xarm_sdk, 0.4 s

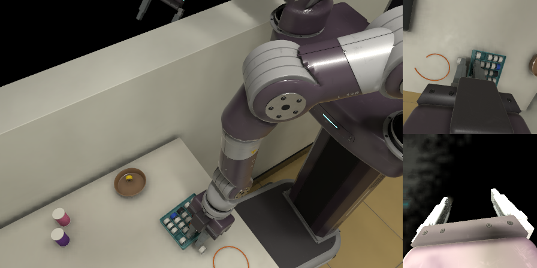R 306 -543 213, 64 23 -73, 62 -71 32, 94. L 445 81 58, 36 3 -93, 27 -96 8, 20. Camera 563 338 856, -26 -54 -80, -90 43 1
right.set_servo_cartesian([305.6, -542.8, 212.6, 156.4, -36.9, 55.8])
right.set_gripper_position(850)
left.set_servo_cartesian([445.2, 80.9, 57.9, 175.3, -20.8, 17.5])
left.set_gripper_position(180)

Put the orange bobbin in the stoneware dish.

right.set_servo_cartesian([305.3, -543.0, 212.6, 156.4, -37.0, 55.8])
left.set_servo_cartesian([441.4, 43.6, 53.0, 167.6, -21.3, 20.4])
